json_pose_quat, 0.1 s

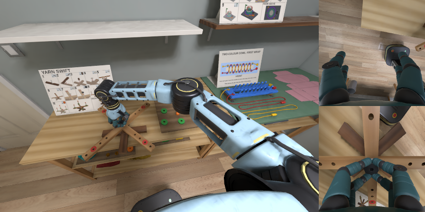R 514 61 106, 1 0 -100, -56 83 0, 0, tips 20 -8 127, 19 8 128, -19 6 127, -19 -8 128. L 430 517 282, 0 0 -100, 0 -100 0, 112, tips 19 66 131, 19 -66 131, -19 -66 131, -19 66 131. Base. Head -19 46. Camera 129 -23 592, 65 -23 -73, -33 -94 0
{"right": {"position": [0.514, 0.061, 0.106], "rotation": [0.003, -0.291, 0.957, 0.000], "gripper": 0.000, "thumb": [0.020, -0.008, 0.127], "index": [0.019, 0.008, 0.128], "middle": [-0.019, 0.006, 0.127], "ring": [-0.019, -0.008, 0.128]}, "left": {"position": [0.430, 0.517, 0.282], "rotation": [0.001, 1.000, 0.000, -0.001], "gripper": 0.112, "thumb": [0.019, 0.066, 0.131], "index": [0.019, -0.066, 0.131], "middle": [-0.019, -0.066, 0.131], "ring": [-0.019, 0.066, 0.131]}, "base": [0.000, 0.000, 0.000], "head": [-0.338, 0.811]}

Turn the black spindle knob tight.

{"right": {"position": [0.514, 0.061, 0.104], "rotation": [-0.001, 0.005, 1.000, 0.001], "thumb": [0.019, 0.009, 0.117], "index": [0.019, -0.023, 0.106], "middle": [-0.019, -0.023, 0.107], "ring": [-0.019, 0.024, 0.106]}, "left": {"rotation": [0.000, 1.000, 0.000, -0.001]}, "head": [-0.339, 0.811]}
